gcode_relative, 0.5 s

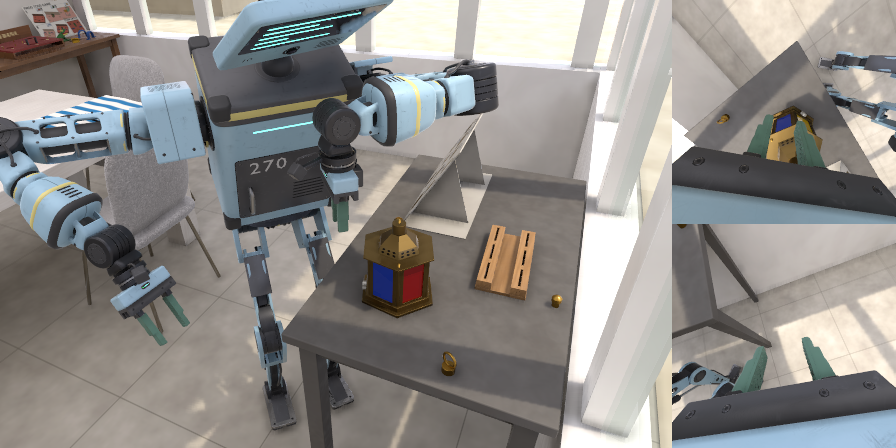R 381 -347 100, 47 35 -81, 59 -81 0, 50. L 405 20 281, 1 0 -100, -99 11 -1, 31. Base. Camera 1166 -259 806, -79 28 -55, 36 93 -4

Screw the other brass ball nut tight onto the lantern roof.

T2 G91 G1 X31.0 Y93.9 Z-34.8 A0.0 B0.0 C15.7 S49.9
